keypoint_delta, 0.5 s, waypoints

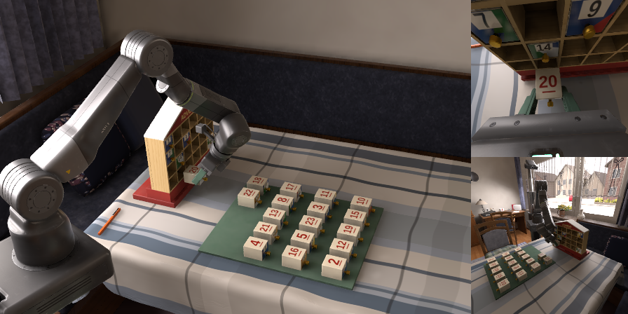R -159 1051 1629, -53 81 23, 40 0 92, 45. Base. Camera 1134, -2 52 85, 100 5 0

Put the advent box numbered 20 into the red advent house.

R479500509501500502497500494 B500500500
